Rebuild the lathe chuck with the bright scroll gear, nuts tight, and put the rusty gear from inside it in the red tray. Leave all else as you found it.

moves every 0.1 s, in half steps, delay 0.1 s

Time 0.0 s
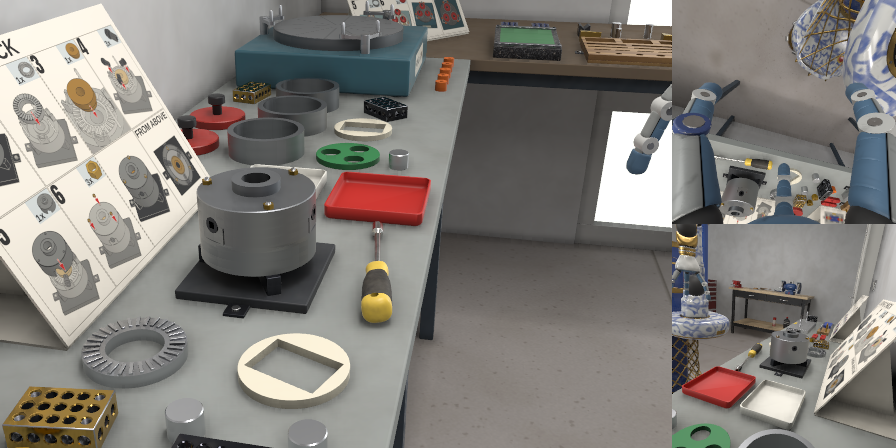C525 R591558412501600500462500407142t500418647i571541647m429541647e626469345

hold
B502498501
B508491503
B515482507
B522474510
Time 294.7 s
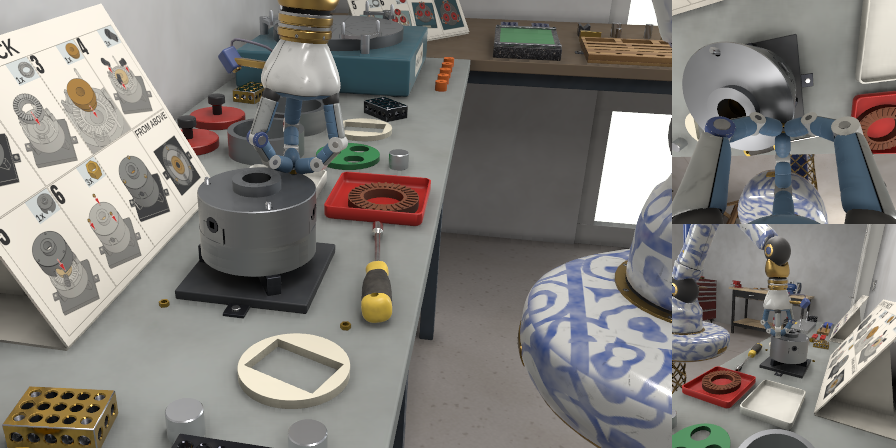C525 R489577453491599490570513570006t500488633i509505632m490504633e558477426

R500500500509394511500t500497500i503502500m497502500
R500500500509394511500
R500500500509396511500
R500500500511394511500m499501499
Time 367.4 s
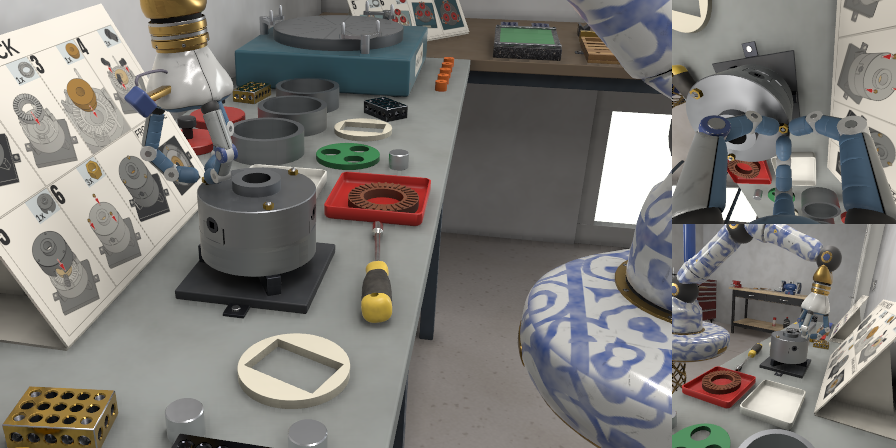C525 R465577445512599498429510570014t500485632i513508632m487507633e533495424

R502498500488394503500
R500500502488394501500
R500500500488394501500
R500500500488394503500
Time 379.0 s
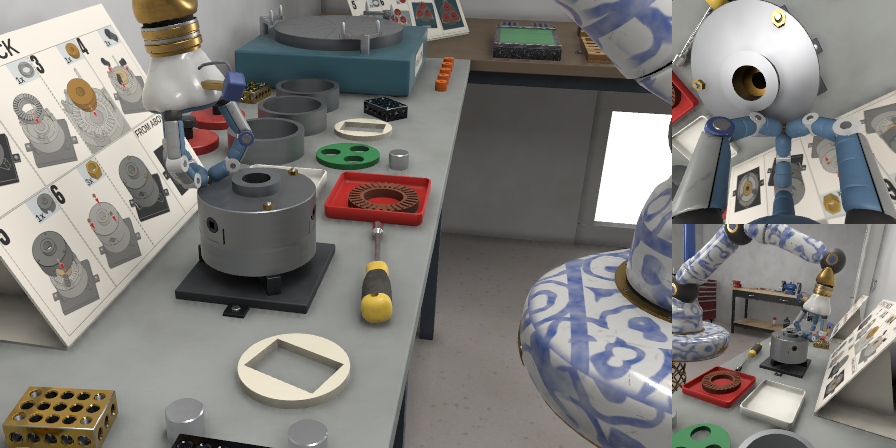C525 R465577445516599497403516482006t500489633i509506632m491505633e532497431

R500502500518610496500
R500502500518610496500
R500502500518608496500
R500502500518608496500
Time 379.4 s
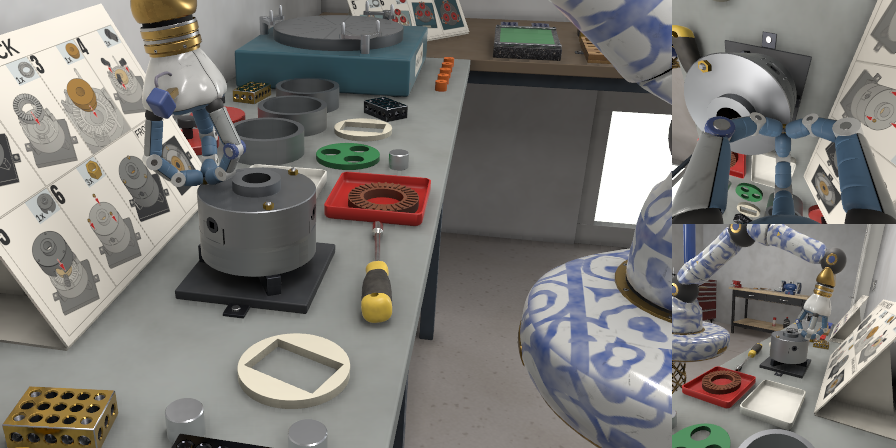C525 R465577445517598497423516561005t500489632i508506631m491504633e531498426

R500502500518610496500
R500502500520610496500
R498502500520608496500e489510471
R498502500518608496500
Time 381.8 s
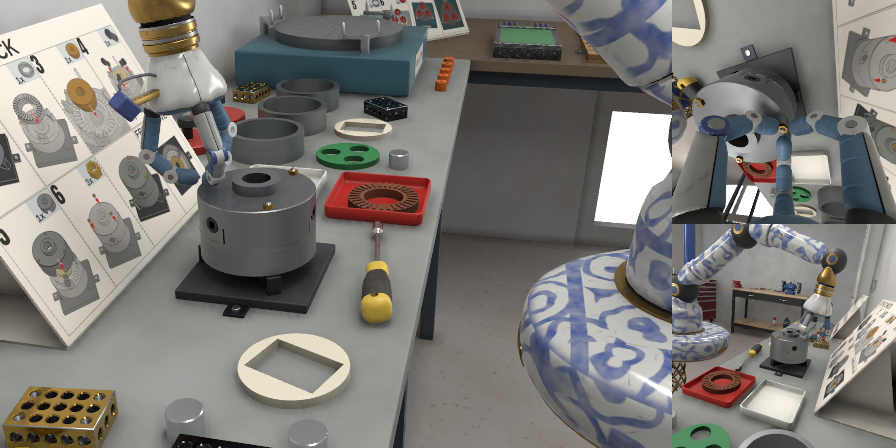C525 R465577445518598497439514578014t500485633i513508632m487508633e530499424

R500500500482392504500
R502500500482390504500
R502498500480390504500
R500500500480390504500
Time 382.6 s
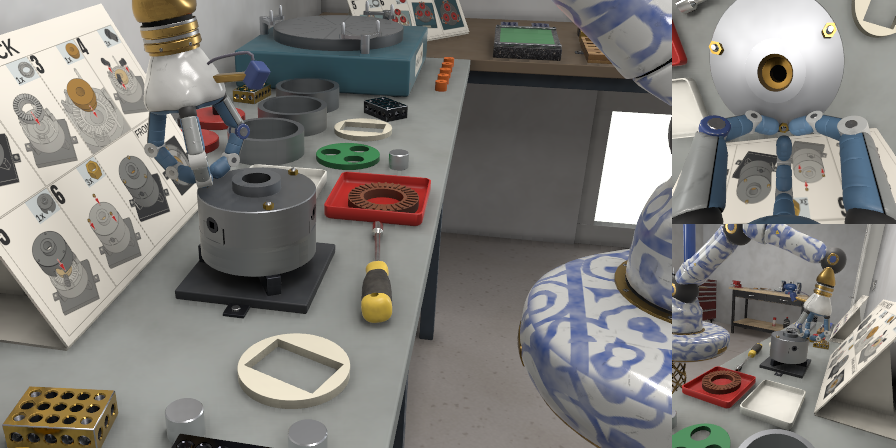C525 R465577445517599497433509426015t500485633i513508632m487508633e532498433

R500500500480390504500
R502500500482390504500
R502500500482392504500
R500500500480392504500t500503500i498499500m502499500
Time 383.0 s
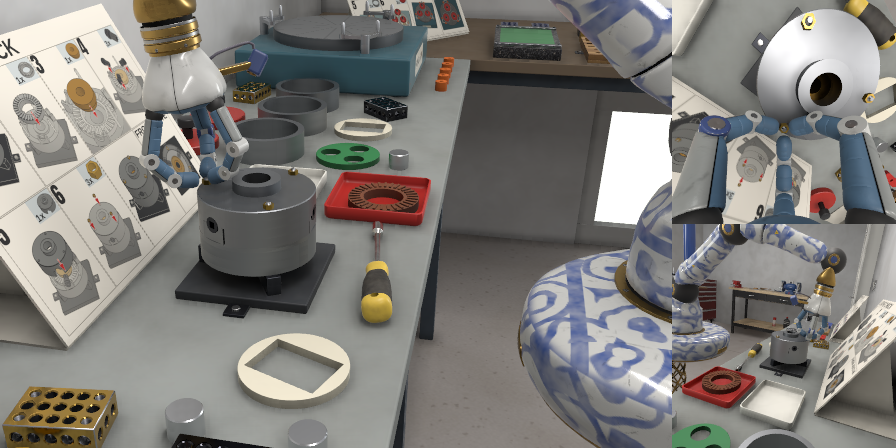C525 R465577445517598497521493403015t500485633i513508632m487508633e533499439

R500502500480390504500t500505500i496498500m504498500
R500504500482398506500t500505500m504497500
R500502500488438503500t500505500i496497500m504497500
R500500500498486500500t500499500i501500500m504497500
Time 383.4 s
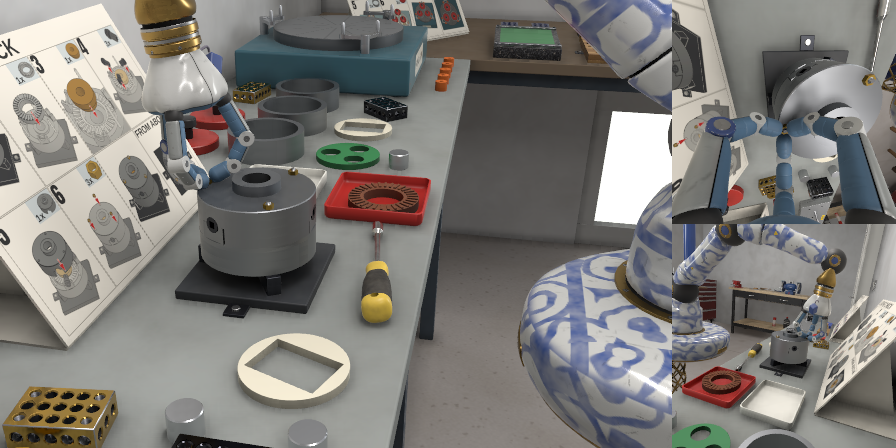C525 R465577445517598496577484438007t500489633i510507632m490506633e534500443

R500502500508544499500t500503498i497497498m504498497
R500502500516588496500t500503497i496497496m505498496
R500502500518606494500
R500502500520610496500i495498497m503498497
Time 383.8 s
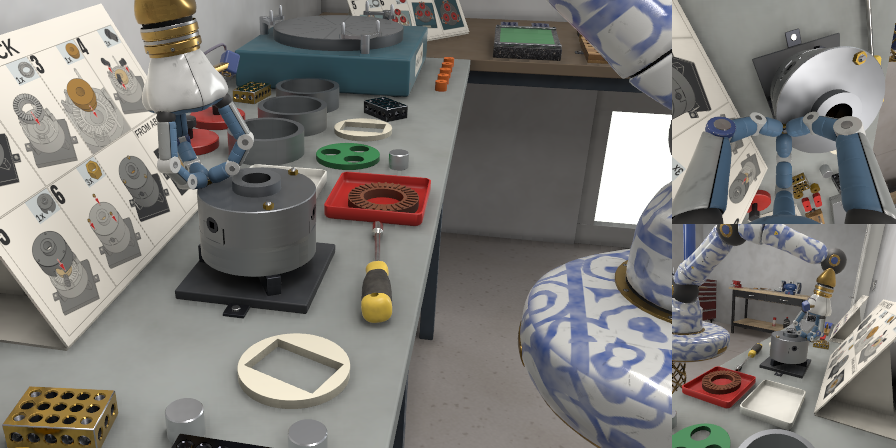C525 R465577445517598496545489412006t500489633i510506632m491505632e533500442

R500500500520610496500
R500500500520610496500t500504497i495497497m504498497
R500500500520610496500t500505497i494497497m505497497
R500500500518610496500i494496496m506497496
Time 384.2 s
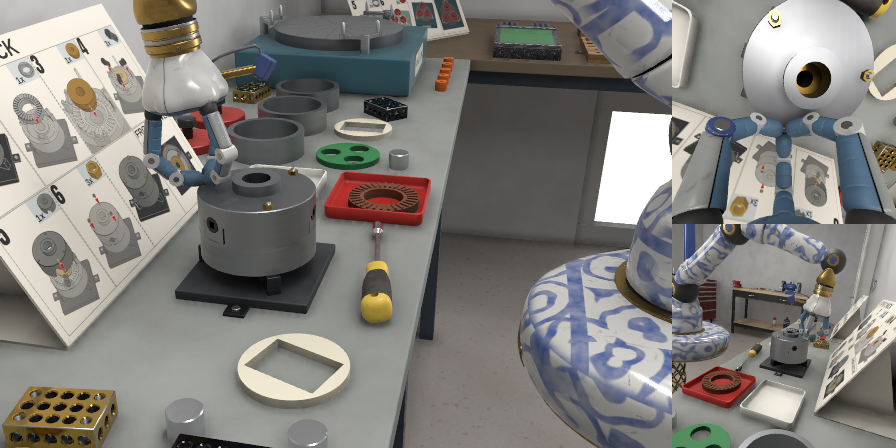C525 R465577445517598497454505412005t500490632i509506632m491505632e533498435

R500502500518610496500
R500502500520608496500t500506496i493496495m508497495
R498502500519608494500
R498502500518608496500t500507495i492495495m509496494
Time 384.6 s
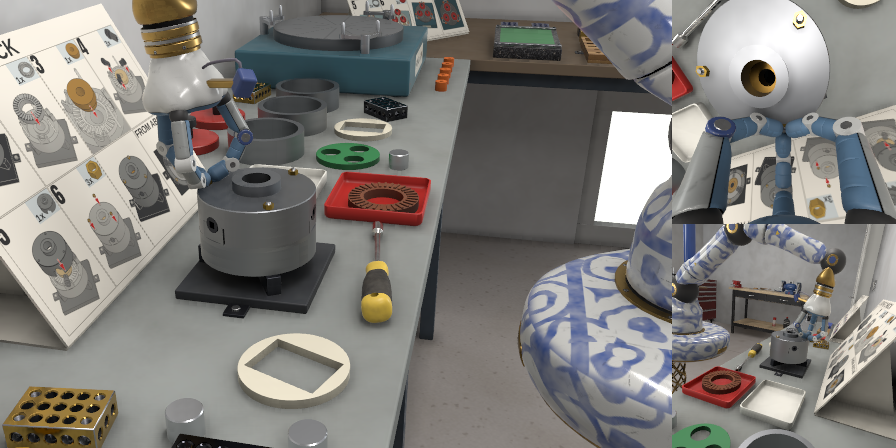C525 R465577445517598497407515467005t500490632i509506631m491504632e532498432

R500502500518608496500
R500502500518610496500t500509494i491495494m510495493
R498502500520610496500i490494494m511495492
R498502500520608496500
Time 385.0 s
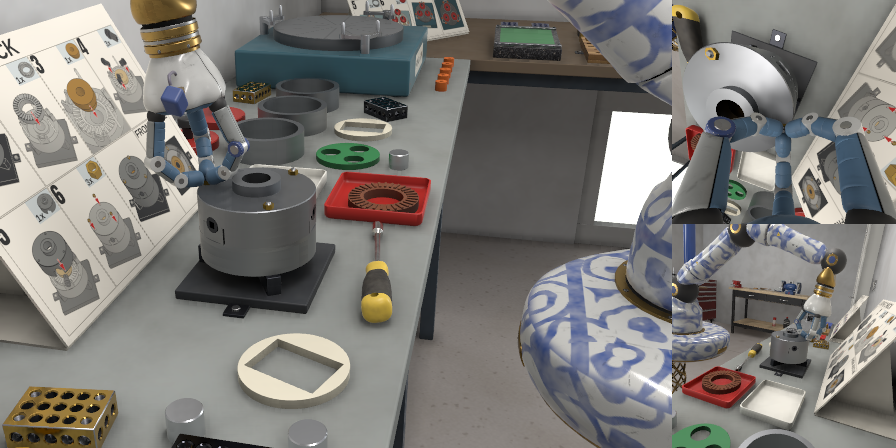C525 R465577445517598496415517549005t500490633i509506631m491504632e531498427

R498502500520608496500t500510492i489493492m512494490
R500502500518606496500
R500502500516596496500t500511492i488493491m514493489
R498502500516586496500t500512491i488492490m514493487
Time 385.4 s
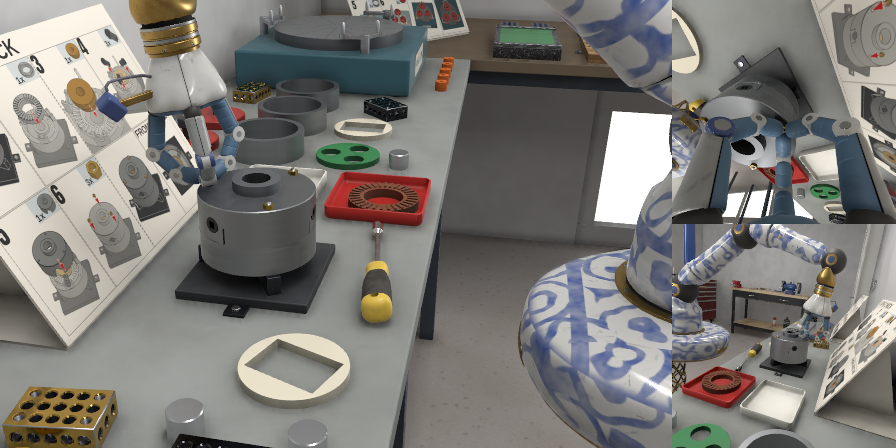C525 R465577445518598496478508597005t500490632i509506631m491505633e529499423

R498502500514576497500i487492490m515492487
R498502502512568499500t500512491i487491489m516492486
R498502502512560499500t500513490i486490488m516491485e494504481
R498502502510554497500m517491484
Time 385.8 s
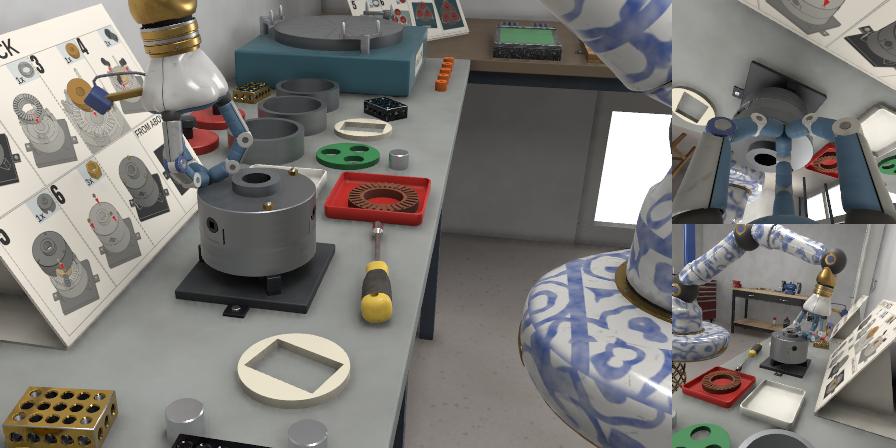C525 R465577445517598496535498594005t500490632i508506632m491505633e529500420

R498502502510548497500i485490487m518490483
R498502502508542499500t500514489i484489486m518490482
R498502502506534499500
R498502502506526499500i483489484m519488480
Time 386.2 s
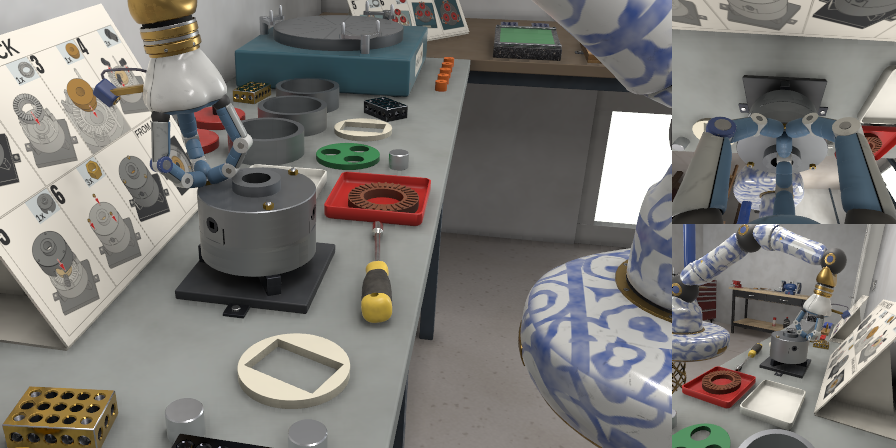C525 R465577445517598496565492576005t500490632i509506632m491506633e528500416

R498504502504516500500t500515488i482488483m520488480
Ri481488482m520487478
hold
Rt500516487i480488481
hold
R498502502
R498500502t500512491i484491487m516489484
Rt500504497i494496496m506496495
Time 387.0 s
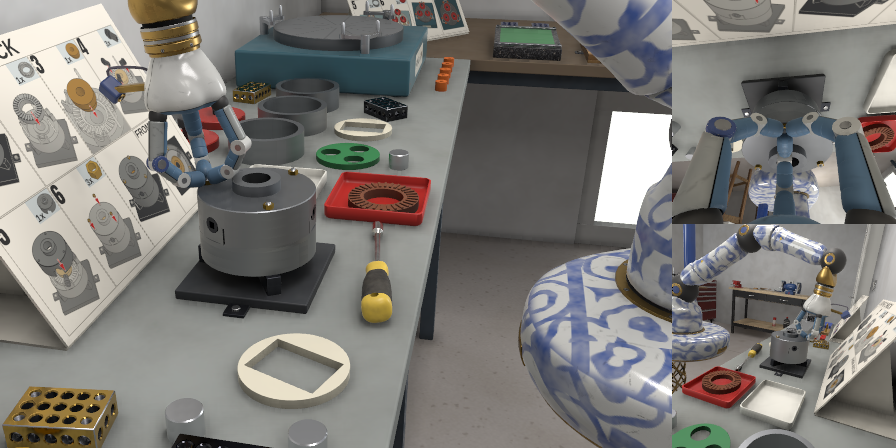C525 R465577445517598496572490569005t500490632i509506632m491506633e528501416

Rt500499500i501500500m499500500
Rt500498500i502501500m499501500
R500500502t500497500i503501500m498502500
Rt500497500i503502500m498502500
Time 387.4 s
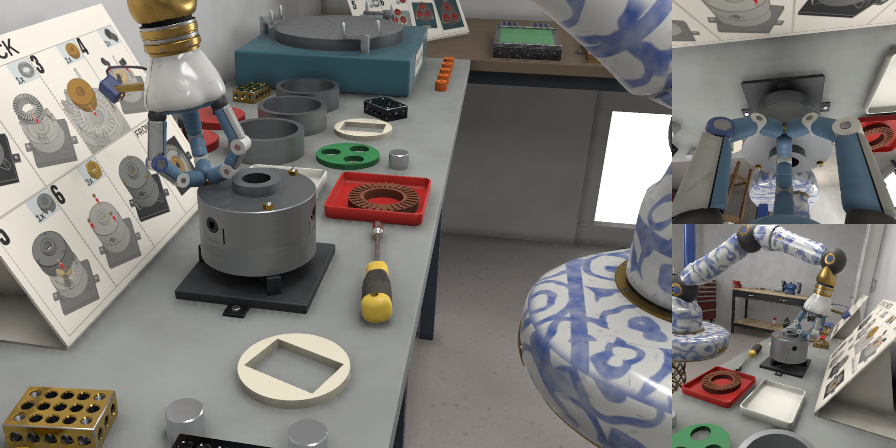C525 R465577445517598496572490569006t500490632i509506632m490506633e528501416

Rt500495500i505503500m495503500
Ri503502500
Rm497501499
hold
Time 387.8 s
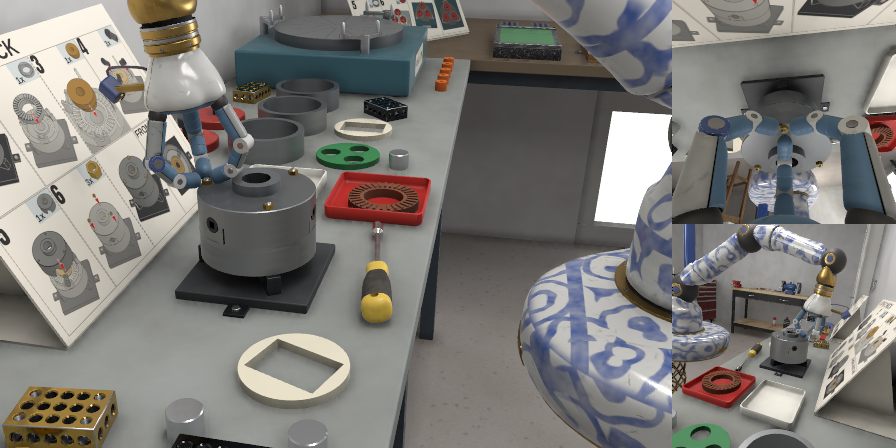C525 R465577445517598496572490569016t500484632i514508632m486509633e528501416

hold
Rm500499500
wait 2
R500488500
R502474500498492500500t500497500i503501500m498502500
R510462499492456503500t500491500i508504500m493504500
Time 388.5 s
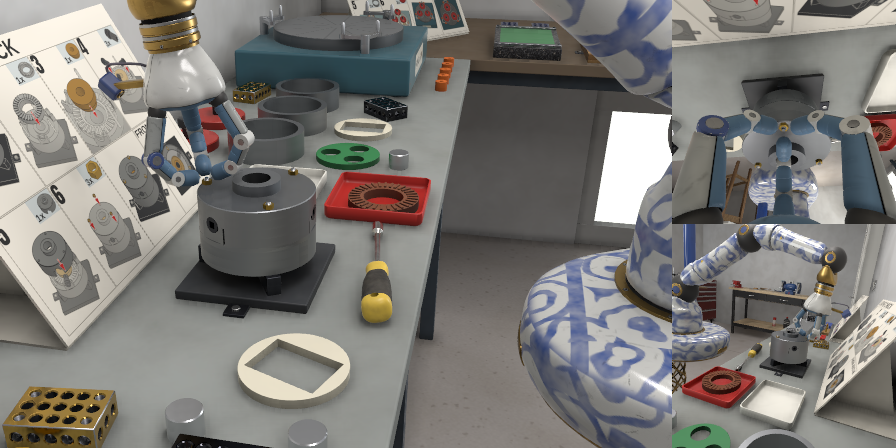C525 R465575445517598496571490570018t500483632i514509632m485508633e528500416

R518456496486416505500t500486500i512507500m488507500
R526460495486400505500t500485504i515509506m485508506
R527470493487398507500t500486510i513507511m487508511
R527476493486396505500t500482513i513507511m487507511
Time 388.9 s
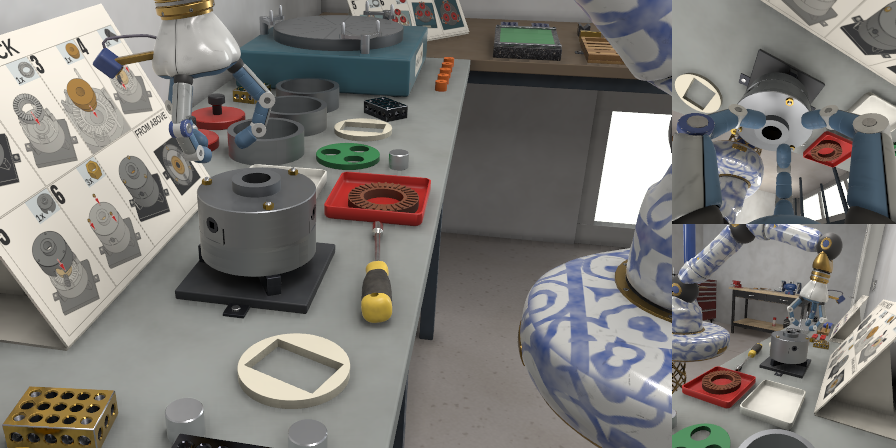C525 R470567444515599497517500599049t500467635i528516636m472516636e534494418

R530476495486394505500t500482509i516509508m484509508
R531478493486394505500t500484504i517510504m483510504
R533478493488396505500t500485501i517510502m483510502
R535478492490396505500t500482500i516510501m484510500
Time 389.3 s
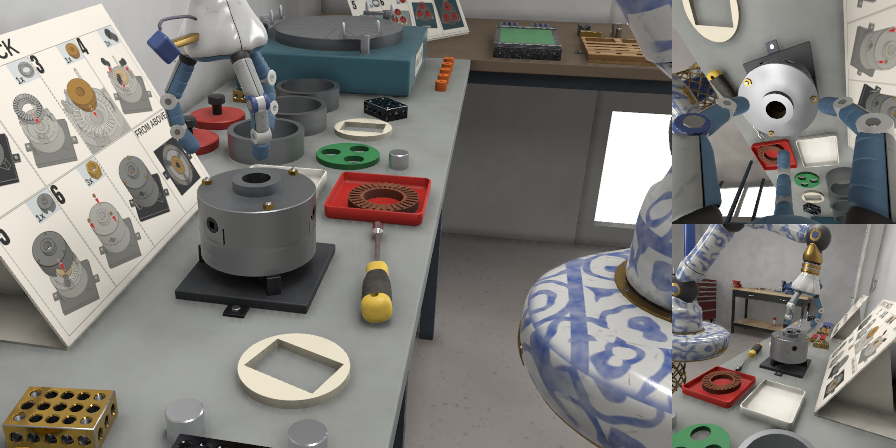C525 R476562442512599498440509579093t500446647i547527646m453527647e544485420

R537478492490394505500t500482500i516509500m484509500
R539478492490394505500t500480500i516509500m484509500
R539478492492396505500t500489500
R541476492492396505500t500494500
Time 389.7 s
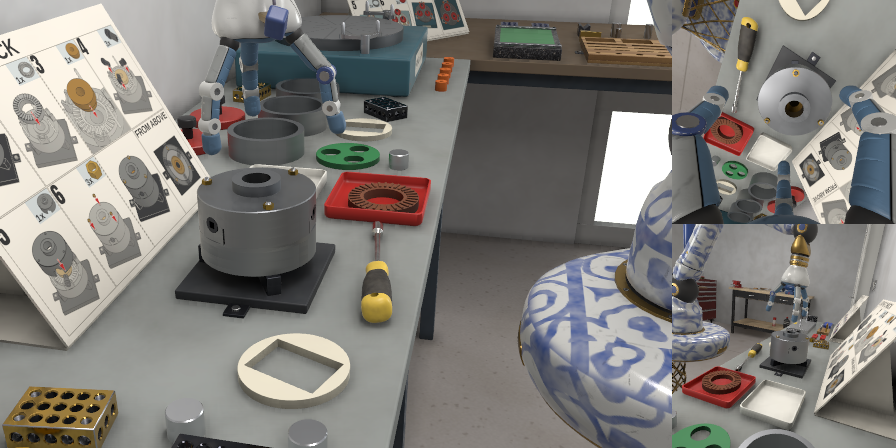C525 R485558441508600499401508510141t500421647i568539647m432539647e555479422

R541476490494394505500t500497500m499501500
R541478492496394504500t500499500
R539478492496394504500
R539476492496394504500
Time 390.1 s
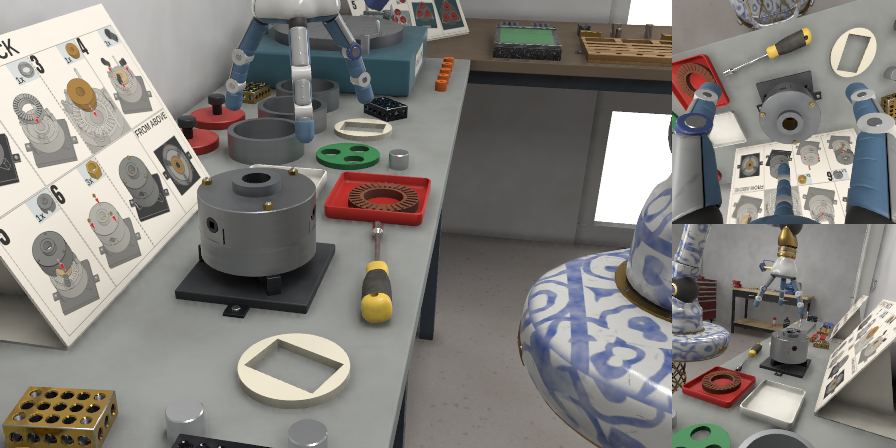C525 R494553439504600500425503434142t500418647i571541647m429541647e567473422

R541476492498396502500
R541478492498396502500
R537480492500398504500
R529482493500420504500
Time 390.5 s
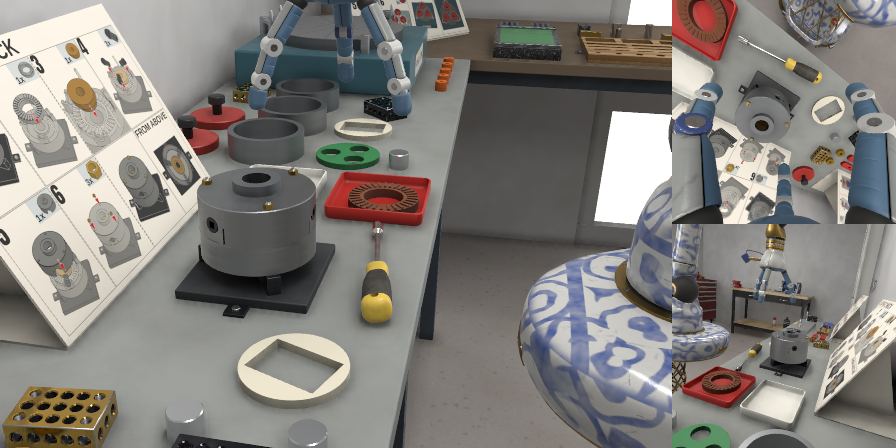C525 R503548437501600500496500400142t500418647i571541647m429541647e578470420

R519488494500448500500
R510494499500474500500
R502498500500492500500
hold
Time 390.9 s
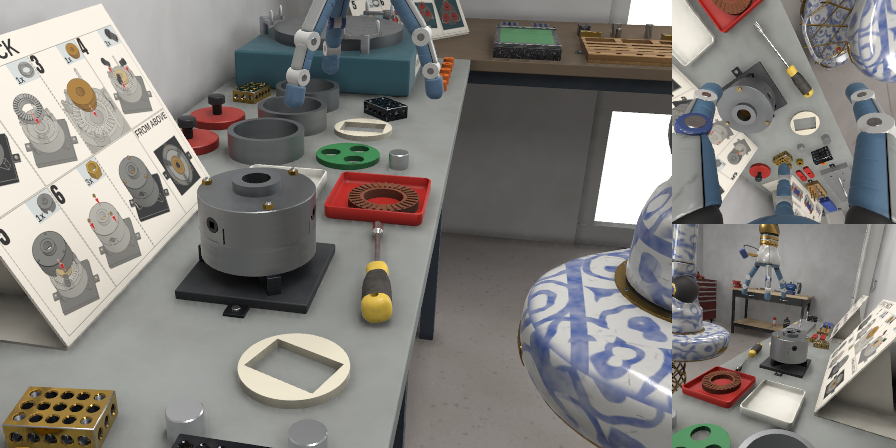C525 R507546436499600500530500405142t500418647i571541647m429541647e584469418

hold
hold
hold
hold
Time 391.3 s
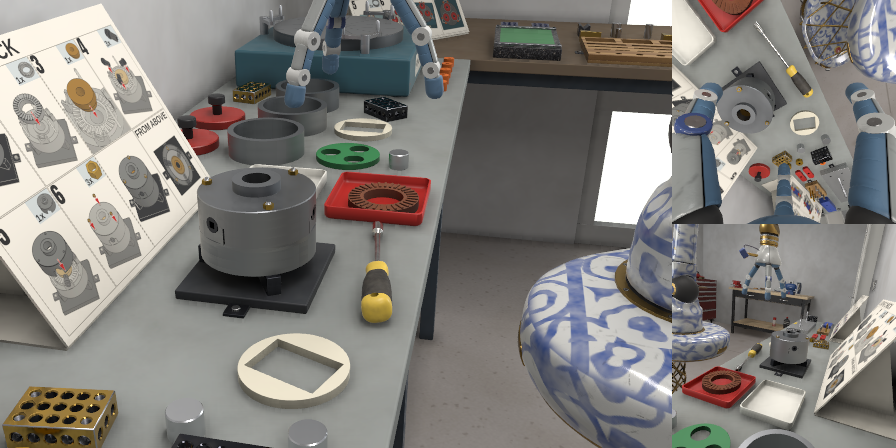C525 R506546436500600500530500405142t500418647i571541647m429541647e584469418

hold
hold
hold
hold
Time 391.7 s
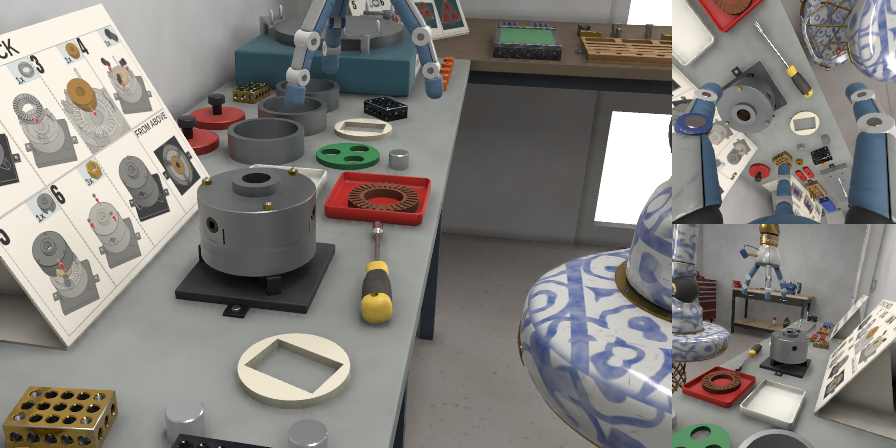C525 R506546436500600500530500405142t500418647i571541647m429541647e584469418

done
